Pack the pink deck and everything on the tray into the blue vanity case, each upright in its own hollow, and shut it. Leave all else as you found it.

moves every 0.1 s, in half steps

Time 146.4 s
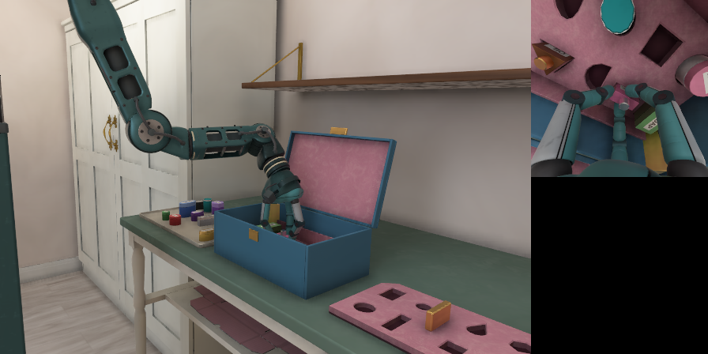C509 R515574487510599501436506576020t500482652i516509652m484509652e437511474

R500500500t500499500i501500500m499500500
R500494500t500499500i501501500m499501500
R499482502t500498500i501501500m498501500
R498466506t500497500i502501500
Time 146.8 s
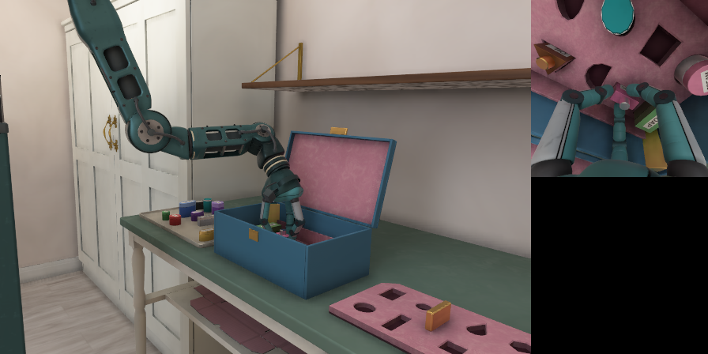C509 R515573487510599501436506576023t500481652i518510653m483510653e437512474

R491448516500498500500m497501500
R482434529500494500500i502501499
R468432546498490499500t500499500
R457436560497486498500
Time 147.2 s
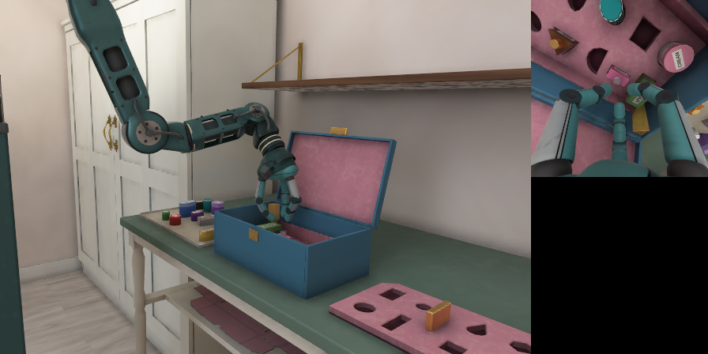C509 R511559493511599501433506574028t500478652i520511652m480511653e435512475

R450442570497480498500
R448452576497476498500
R446470579494472498500
R443488580492468497500
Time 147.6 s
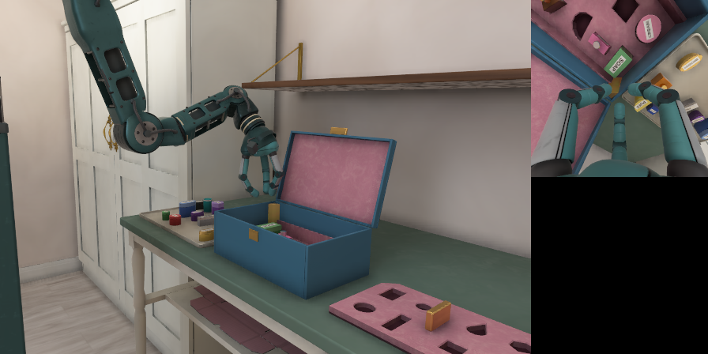C509 R500549510514599500421511560029t500478652i520512652m480511653e430513479

R444502578492466497500
R447508578493466495500
R450508575493466495500
R451506573492466497500
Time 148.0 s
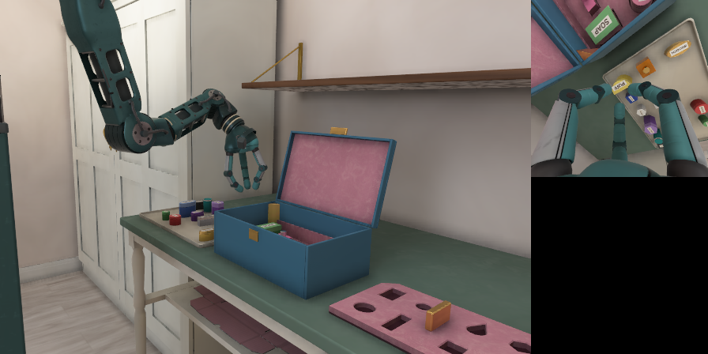C509 R490550524517599498410516541029t500478652i520512652m480511653e425513483

R451506573492466497500
R451508573492466497500
R448508573491466496500
R446508577491466496500
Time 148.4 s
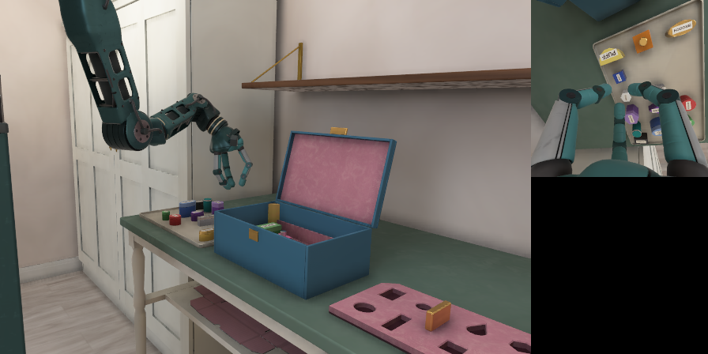C509 R479551540521598496403521516029t500478652i520512652m480511653e421512488

R446508579491466499500
R444508583491466499500
R443508584491470499500
R441512583491474499500
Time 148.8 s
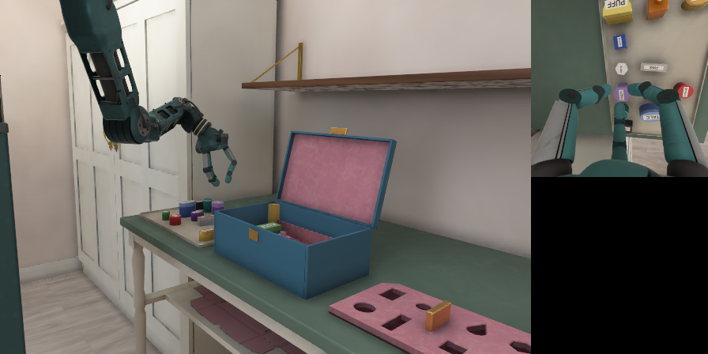C509 R467553558524597494403524489029t500478652i520512652m480511653e418509497

R444520578494478498500
R452530571496484499500
R468540546497490500500
R484544523
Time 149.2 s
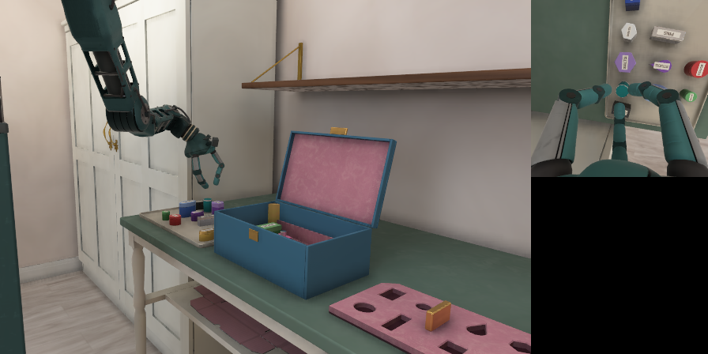C509 R455560574527596492407524474029t500478652i520512652m480512653e415503509

R495530507
R500510500
hold
hold
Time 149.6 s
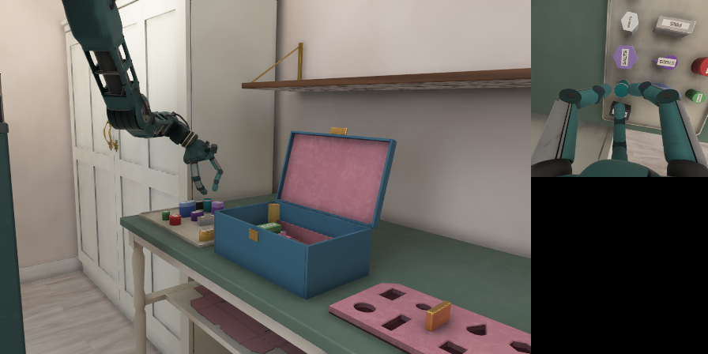C509 R454564575526596492407523473029t500478652i520512652m480512653e415502510

R500508500501498498500t500497500i502501500m498501500
R501518498t500495500i503502500m496502500
R501530498
R500538500502500501500
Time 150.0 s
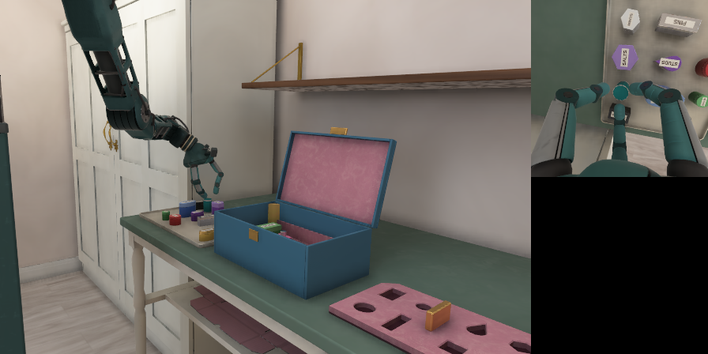C509 R454567575527596493407524473036t500473652i523513652m477513653e415502510

R500536500
R502526501
R502514501
hold
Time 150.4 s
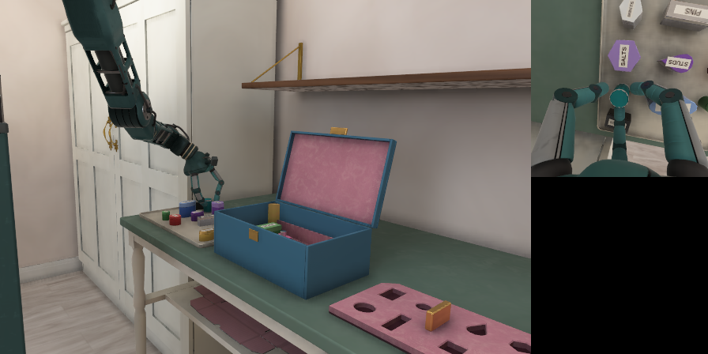C509 R455573575527596494407524473038t500473652i523514652m476514653e415501512

hold
hold
Rt500505500i496498500m505497500
hold
Rt500505500m505497500
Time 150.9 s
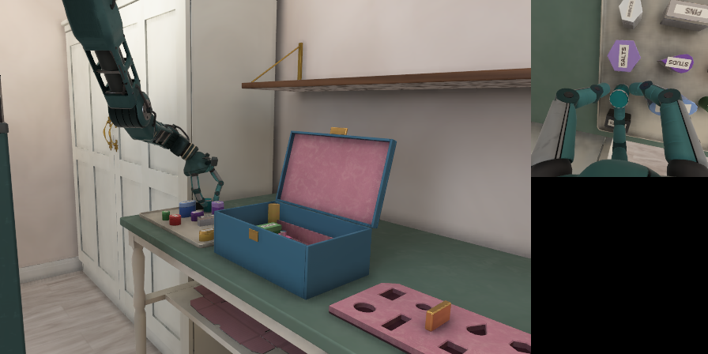C509 R455573575527596494407524473034t500475652i522513652m478513653e415501512

Rt500505500i496498500m505497499
Rt500505500i496498500m505497499
Rt500502500i496498500m505497500
Rt500502499i497498499m504498499
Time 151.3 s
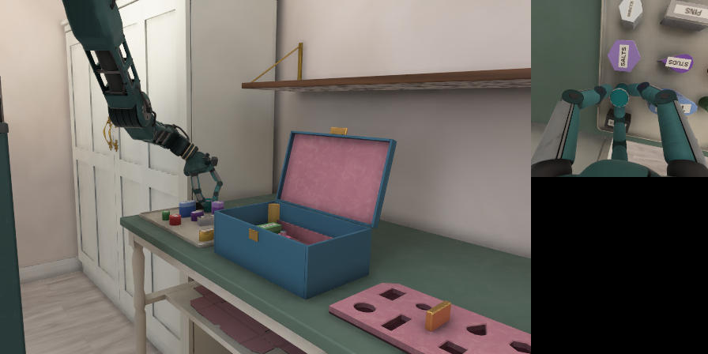C509 R455573575527596494407524473025t500479653i519511653m482510653e415501512

Rt500506497i493496496m508496496
Rt500509495i489494494m511493493
Rt500509496
R500488500
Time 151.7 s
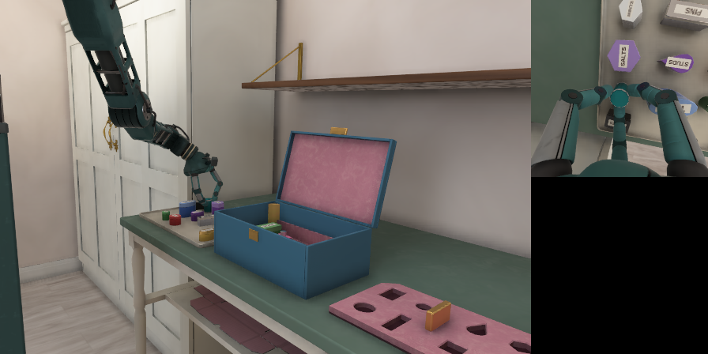C509 R455573575527596494407524473023t500480652i518511652m483510652e415501512

R501470498t500507497
R508448489
R519428474m510494495
R532428454500502500500
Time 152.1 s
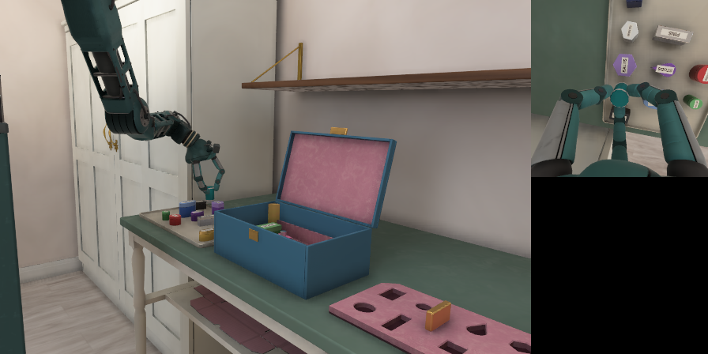C509 R457561571527596494407524473023t500480652i518510652m483510652e416504506

R547442433500506500500
R561460418498508499500
R565470411498508499500
R565476411499508502500
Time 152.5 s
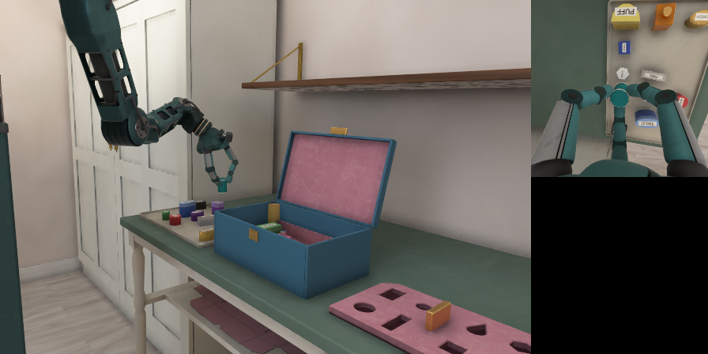C509 R468553556526596493406524477023t500480652i518510652m483510652e418510493

R565476411499508502500
R566476414498510499500
R566476414498512499500
R565478411500512500500
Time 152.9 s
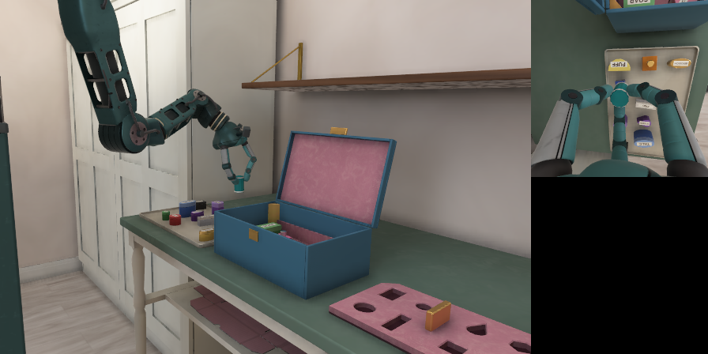C509 R484547535525596490404523485023t500480652i518510652m483510652e421513483

R565478411500512500500
R565478411498512499500
R565480411498512499500
R565488411498512499500
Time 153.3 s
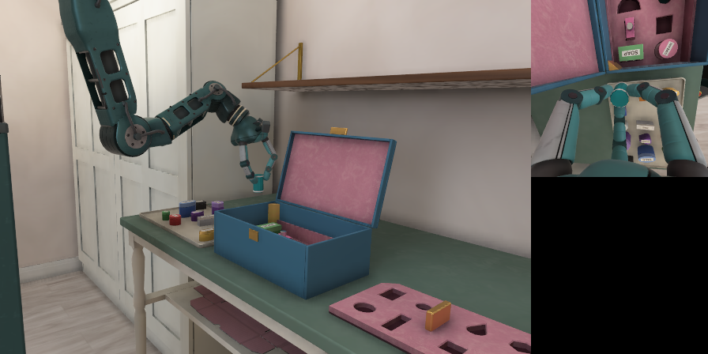C509 R499543515524596488403523494023t500480652i518510652m483510652e424514477

R565498411498512499500
R565508411500512500500
R565518411501512498500
R564524413500512497500
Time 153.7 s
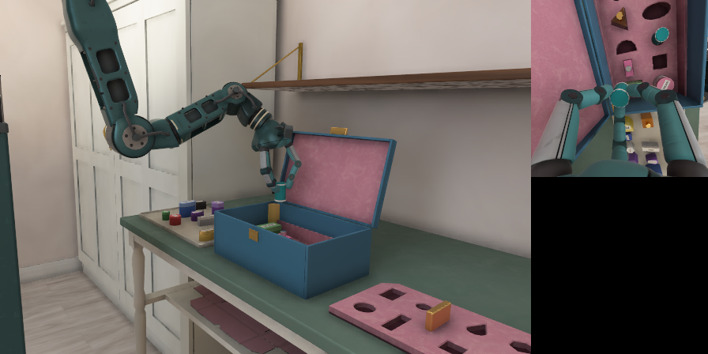C509 R511544498522597487403523502023t500480652i518510652m483510652e428514473

R564524413498510499500
R564524413498510499500
R564526413500510497500
R564526413500508497500
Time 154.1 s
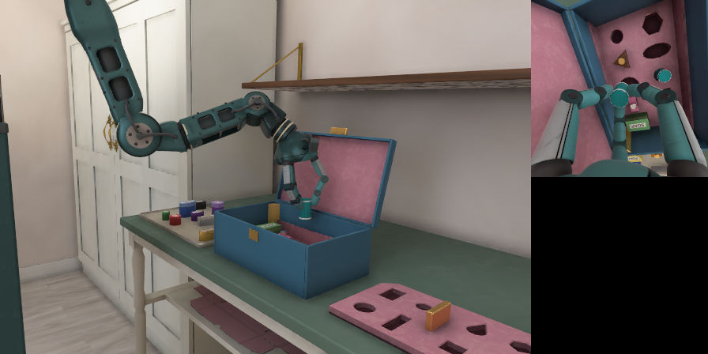C509 R527551477522596484403523510023t500480652i518510652m483510652e434513470

R567524413498508499500
R563530417498506499500
R556538424498506499500
R540546443
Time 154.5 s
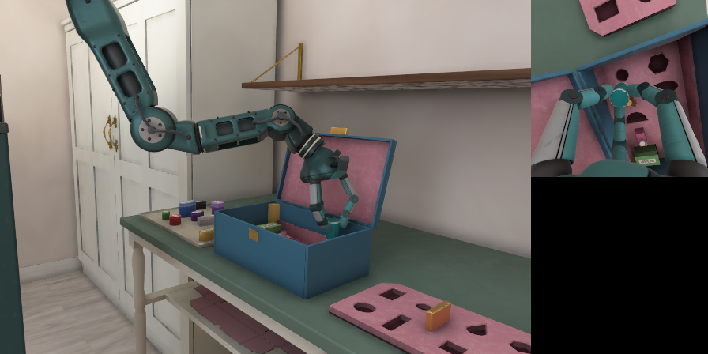C509 R540558459521596483404523515023t500480652i518510652m483510652e444510466

R524548470
R508538489
R501518498
hold
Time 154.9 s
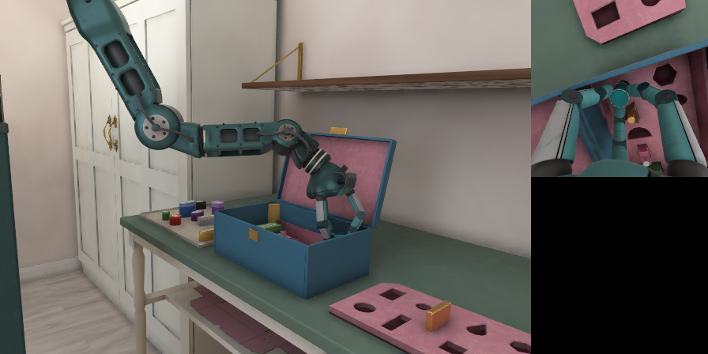C509 R542565456521596483404524514023t500480652i518510652m483510652e447508464

hold
hold
R500506500502496501500
R500512500502492501500
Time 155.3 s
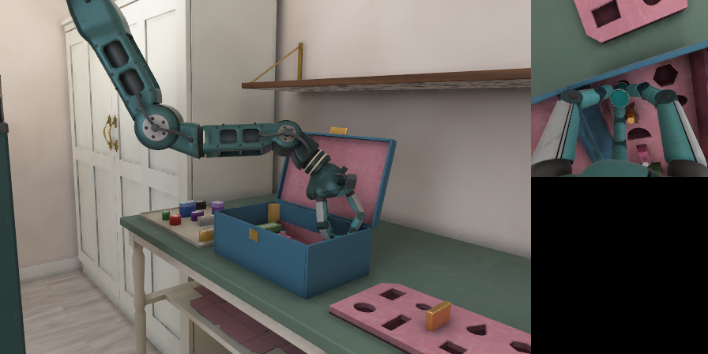C509 R542565456521596484404523513023t500480652i518510652m483510652e446509464

R502512501503488502500
R500512500502488504500
R502510501
R500514500
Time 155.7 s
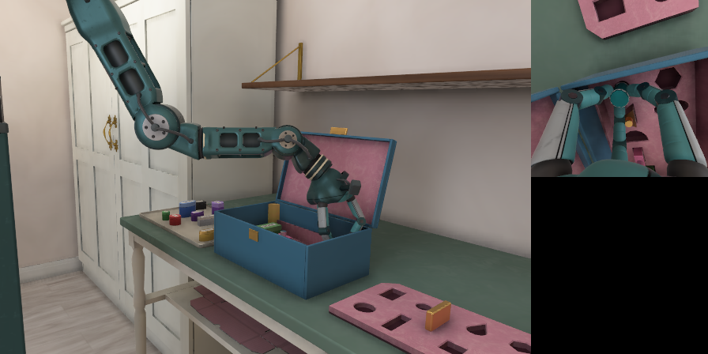C509 R542568457520597486403522507023t500480652i518510652m483510652e447508463

R499514502
R500514500
R500516500
R500514500
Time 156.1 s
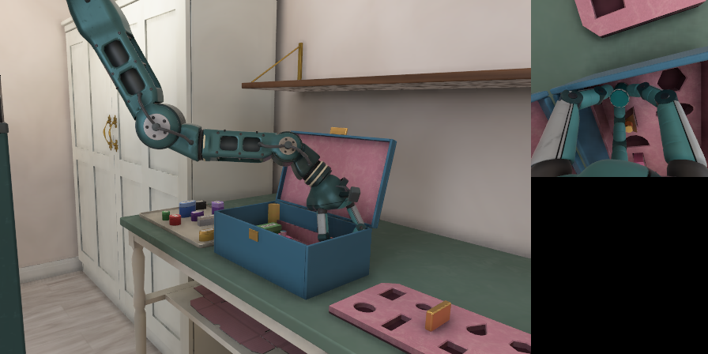C509 R542572457520597486403522507023t500480652i518510652m483510652e447508463

R500510500
hold
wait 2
Rt500503499i495497498m505497498
Rt500501500i499500500m501500500
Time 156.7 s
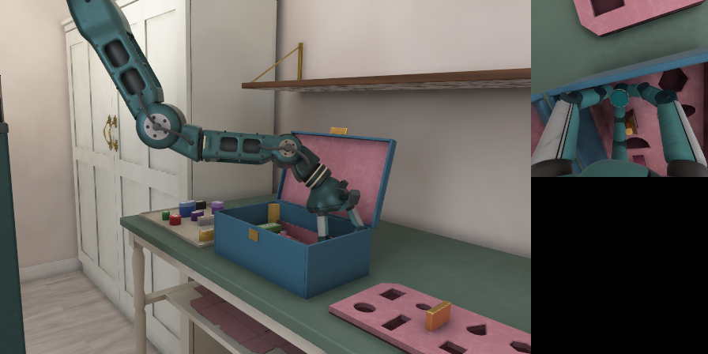C509 R542572457521597486403522507024t500480652i518511652m483510652e448508463

Rt500499500i501500500m499500500
R500494500t500498500i501501500m499501500
R499482502t500498499i502501499m498501499
R495466507
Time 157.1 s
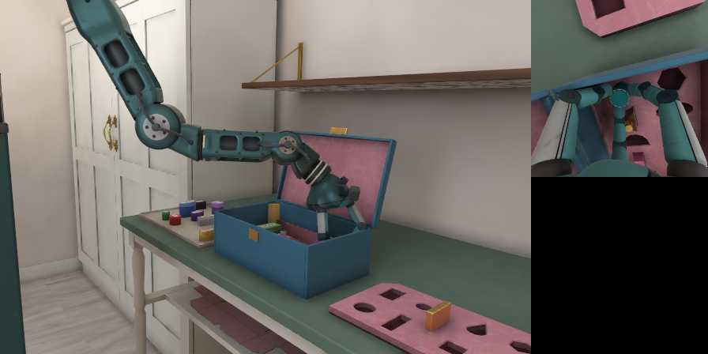C509 R542570457521597486403522507028t500478652i520512652m481511652e447508463

R484454523t500499500
R469446540500502500500m498501500
R456454559503506500500t500499501i500500501
R444466576504508498500t500499501i500500501
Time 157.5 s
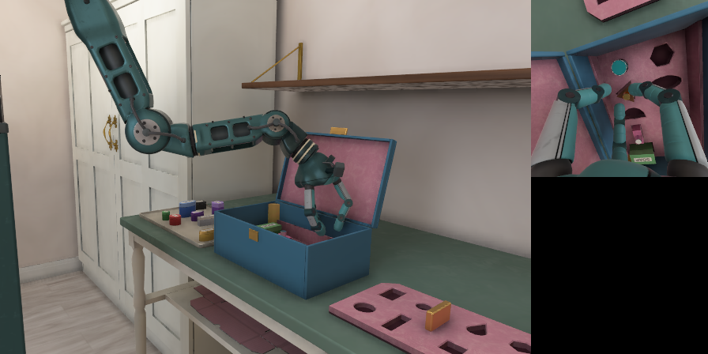C509 R536560465521597486403522509031t500477652i521512652m480512652e441511466

R438474584504510498500
R438476584504512498500t500499500
R440476585506512499500
R441476583507512497500
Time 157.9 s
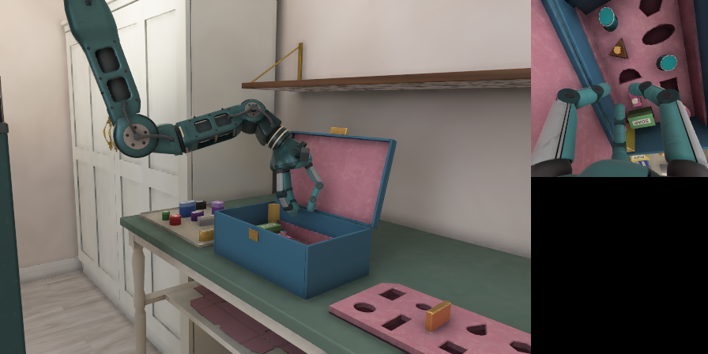C509 R521554485522597488405524519032t500476652i521512652m479512652e432514470

R439476582507514497500
R438476584507514497500
R438480584507516497500
R439484586507516497500
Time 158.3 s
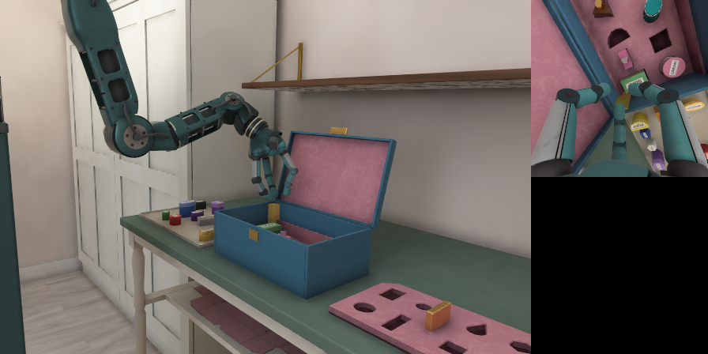C509 R507549503524597490408526531032t500475652i521512652m479512652e427514474

R439492586507516497500
R439500586508516499500
R439506586508516499500
R437510585508514499500
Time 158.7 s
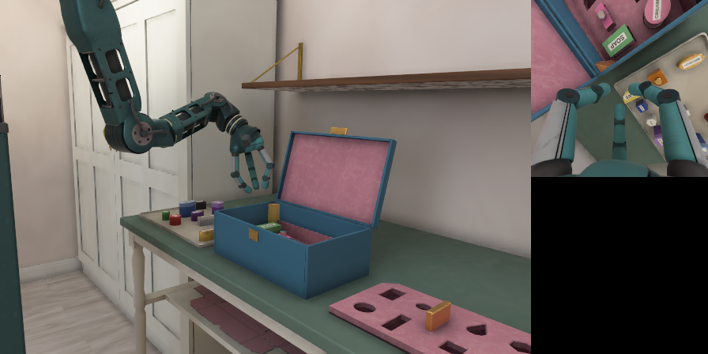C509 R496549520525596492413526541032t500475652i521512652m479512652e425513482

R437512585507514497500
R437512585506514499500
R437510585507514500500
R439510586507512500500
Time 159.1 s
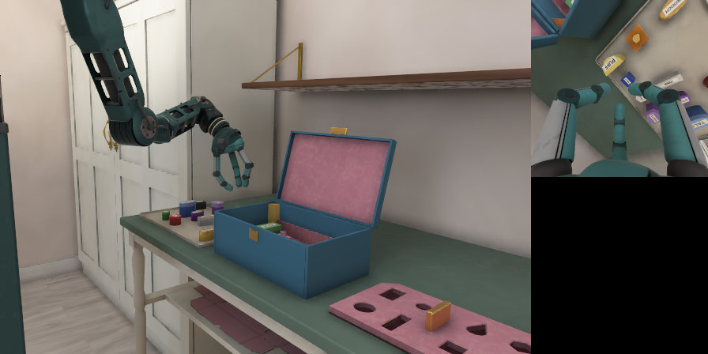C509 R480552541527596494419525553032t500475652i521512652m479512652e424510492

R439510586506510499500
R438512584506510499500
R442520579506508499500
R447530571504506501500
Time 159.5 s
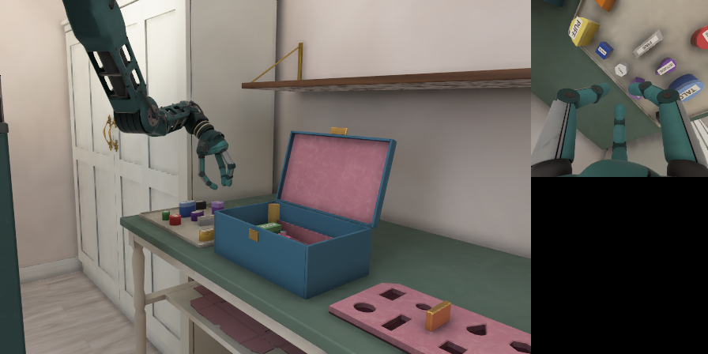C509 R467556559528596496423525559032t500475652i521512652m479512652e421504506

R465542549
R485548524502502501500
R495532507
R500510500
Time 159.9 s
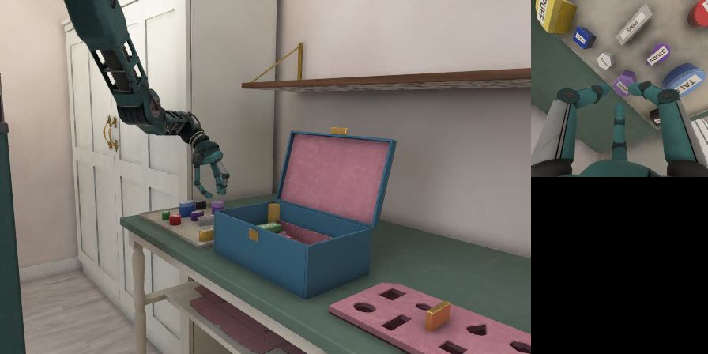C509 R464563564527596496424524560032t500475652i521512652m479512652e421499513

hold
hold
R500508500t500497500i503502500m497502500
R502520501500502500500t500492500i507504500m493504500
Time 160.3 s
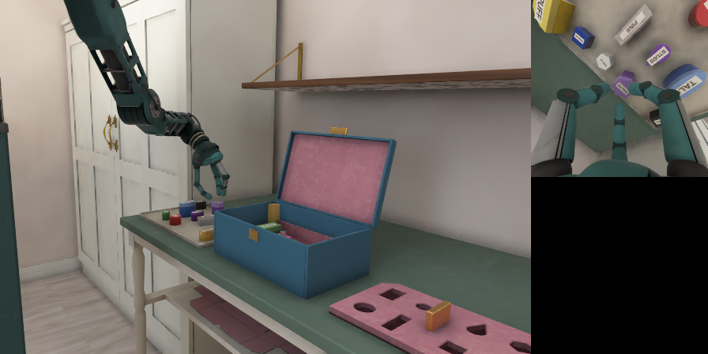C509 R464564564527596496424524560035t500474652i522513652m478513652e421499513

R502532501
R500540500
R500538500
R500530500
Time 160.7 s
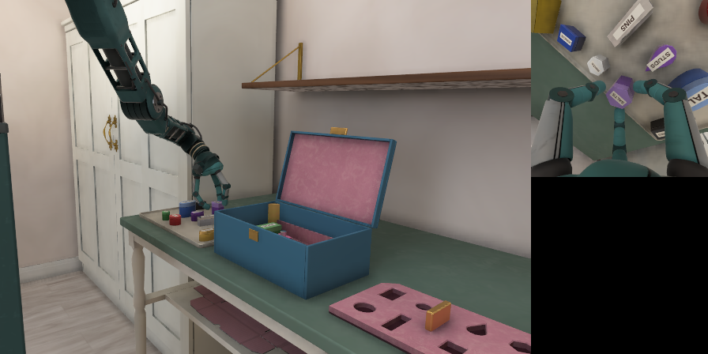C509 R464572564527596496424524561047t500468652i528516653m473516652e421496517

R500516500
hold
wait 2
Rt500503500i497499500m502499500
Rt500505500i496497500m504498500
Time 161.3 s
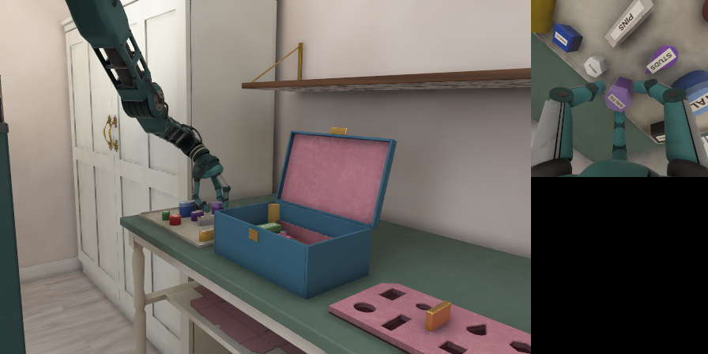C509 R464574564527596496424524561047t500468652i528516653m472516652e422495518

Rt500505500
Rt500505500i495497500m504498500
Rt500505500i495497500m504498500
Rt500505500
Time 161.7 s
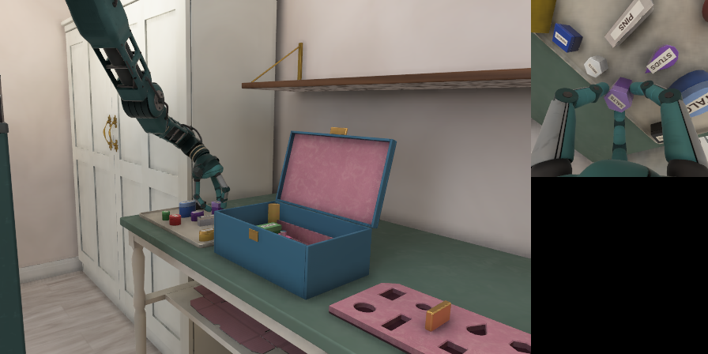C509 R464574564527596496424524561037t500474653i523513653m476514652e422495518

Rt500501499i498499499m501499499
Rt500504498i494497497m505497498
Rt500508497i490494495m510494496
Rt500509497i489494495m511494496
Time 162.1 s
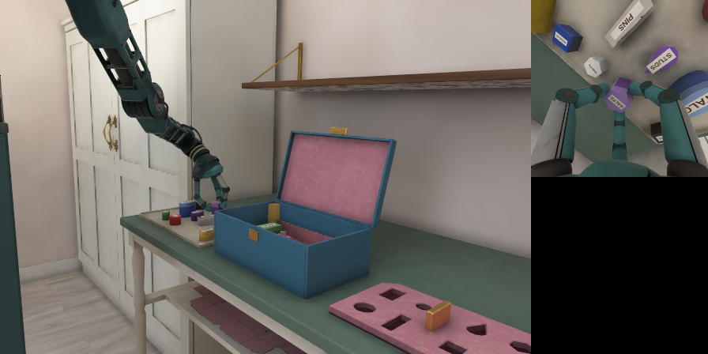C509 R464574564527596496424524561035t500475652i522513652m477513652e422495518

R500496500
R501482498
R505464493500502500500
R513448475500504500500m510494496
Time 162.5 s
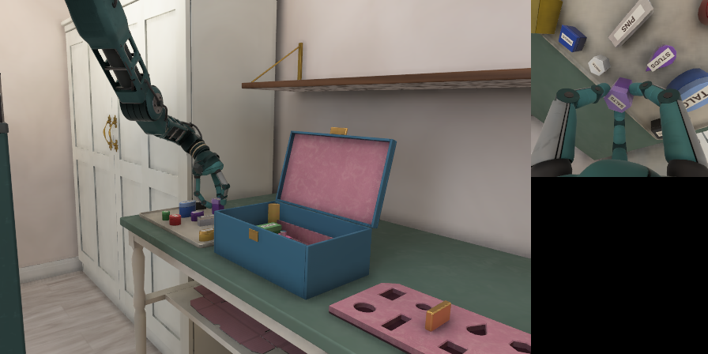C509 R464570563527596496425524561034t500475652i522512652m478513652e421497515

R522440455500506500500
R534446431500510500500
R543454418500514503500
R546462410500518503500
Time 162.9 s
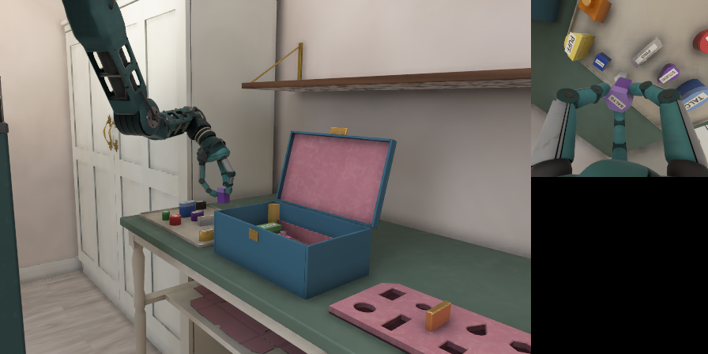C509 R471558550526596495429523567034t500475652i522512652m478513652e423506502

R546464410502520501500
R546464410500520500500
R546462410501518498500
R545462412502516497500
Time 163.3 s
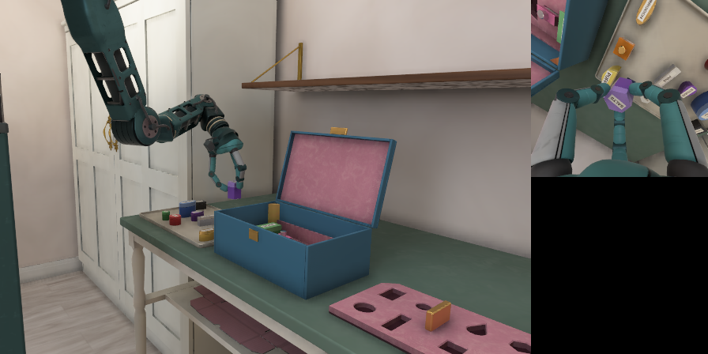C509 R480551533524597493438521575034t500475652i522512652m478513652e425510491

R545464409503514495500
R548468409502516494500
R546474410501520496500
R546486410500526497500
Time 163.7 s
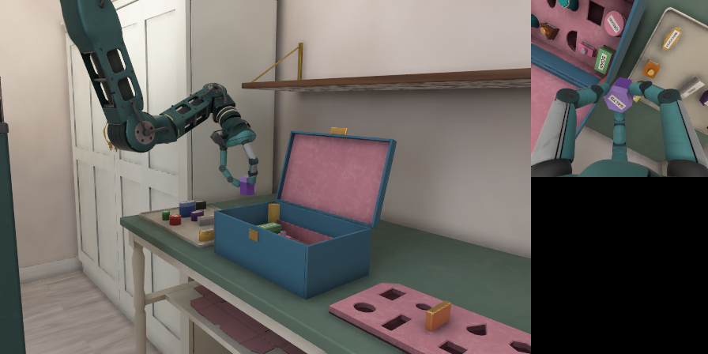C509 R490544513526596493448521583034t500475652i522512652m478513652e427513482

R548498409498532499500
R548508411497534500500
R546514415498536503500
R543518418497536505500
